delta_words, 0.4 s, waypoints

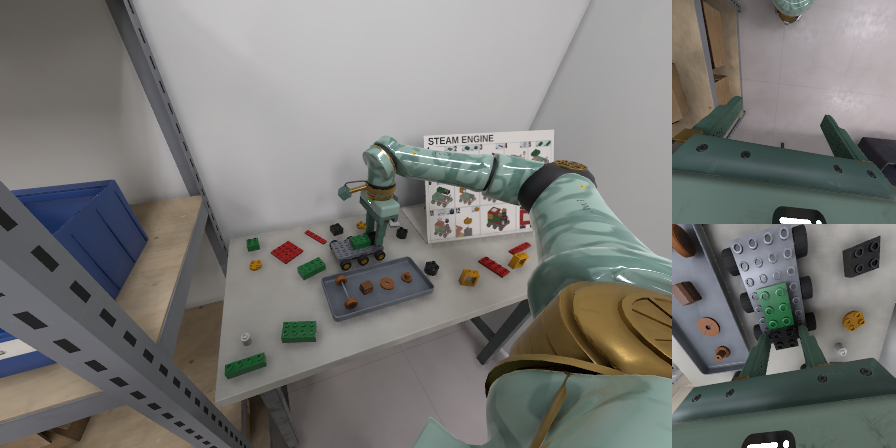R 103 375 468, 0 100 0, -34 0 94, 40. L -402 278 -334, 1 100 0, 20 0 -98, 110. Base. Head -42 36. Camera 430, 0 59 81, 100 0 0

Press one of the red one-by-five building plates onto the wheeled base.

R right 44 up 30 near 16 cw 7 open 39 L right 0 B500500500 E500500
